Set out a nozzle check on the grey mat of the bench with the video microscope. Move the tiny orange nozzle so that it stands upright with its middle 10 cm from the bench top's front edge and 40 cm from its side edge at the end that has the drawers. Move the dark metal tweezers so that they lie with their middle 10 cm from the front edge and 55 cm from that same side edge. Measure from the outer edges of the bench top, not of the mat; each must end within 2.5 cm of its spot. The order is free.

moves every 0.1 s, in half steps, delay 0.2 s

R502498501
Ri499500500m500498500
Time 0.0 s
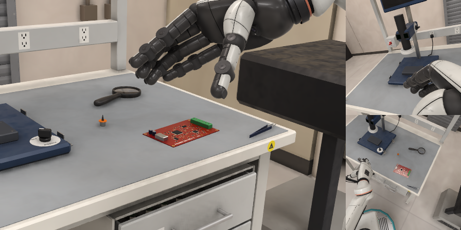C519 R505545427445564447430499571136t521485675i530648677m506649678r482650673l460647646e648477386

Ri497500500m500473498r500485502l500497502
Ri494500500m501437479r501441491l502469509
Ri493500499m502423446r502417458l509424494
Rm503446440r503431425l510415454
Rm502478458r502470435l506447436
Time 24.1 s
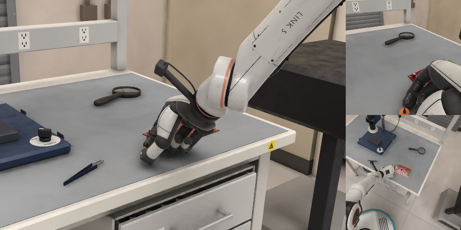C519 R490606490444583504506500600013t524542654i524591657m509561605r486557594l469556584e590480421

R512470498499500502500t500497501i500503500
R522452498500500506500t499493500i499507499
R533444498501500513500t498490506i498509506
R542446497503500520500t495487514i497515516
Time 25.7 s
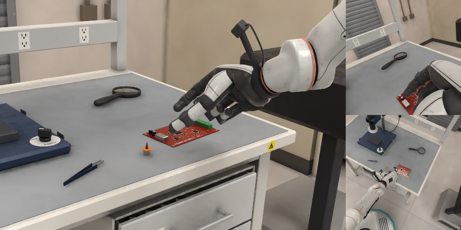C519 R508583488424564505506500600067t522506677i521627678m509561605r486557594l469556584e616472408

hold
R503498499
hold
hold
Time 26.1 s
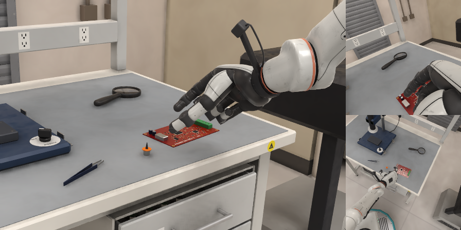C519 R508583488424564505506500600067t522506677i521627678m509561605r486557594l469556584e616472408

hold
hold
hold
hold
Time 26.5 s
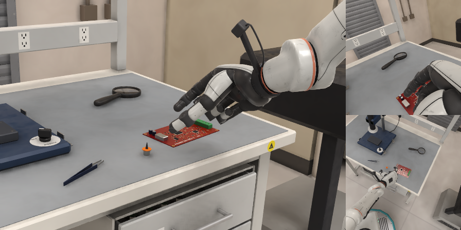C519 R508583488424564505506500600067t522506677i521627678m509561605r486557594l469556584e616472408

done
